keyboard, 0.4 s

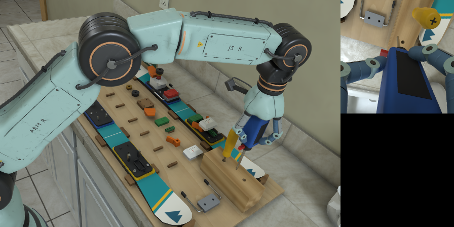R 272 499 571, 2 100 2, 91 -3 42, 38, tips 0 -22 143, 31 7 145, -18 20 144. Base. Camera 750, 8 62 78, 99 -13 0

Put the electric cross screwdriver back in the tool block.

> d26 f21 s4 e1 x15
